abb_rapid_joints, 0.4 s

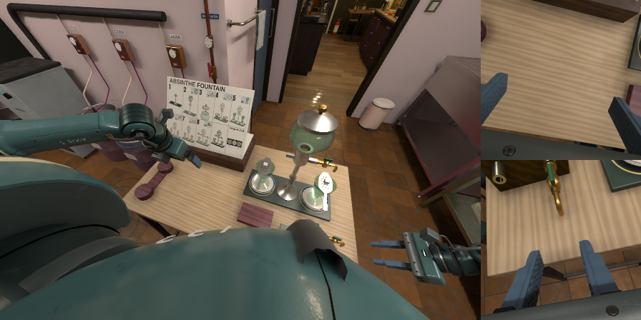R joints 49 74 -89 88 -47 52 -108, 353 -331 78, 0 67 -74, 100 0 0, 40. L joints 24 86 -35 135 -116 72 51, 366 330 243, 34 0 -94, 0 -100 0, 110. Torso joints 496. Base. Head 20 49. Camera 103 27 642, 62 23 -75, 35 -94 0
T_ROB_R: MoveAbsJ [48.8,74.3,-89.1,88.0,-46.6,51.5,-108.2], vmax, fine, tool0;
T_ROB_R: g_MoveTo 40.4;
T_ROB_L: MoveAbsJ [24.1,85.8,-35.0,135.1,-115.9,71.9,50.9], vmax, fine, tool0;
T_ROB_L: g_MoveTo 110.0;
Set_torso [496.5];
Set_base [0.0,0.0,0.0];
Set_head [20.4,48.7];

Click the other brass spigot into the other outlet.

T_ROB_R: MoveAbsJ [48.8,74.2,-89.1,87.8,-46.6,51.6,-108.3], vmax, fine, tool0;
T_ROB_L: MoveAbsJ [24.1,85.6,-34.9,135.1,-115.9,72.1,50.9], vmax, fine, tool0;
Set_base [0.8,56.6,0.4];
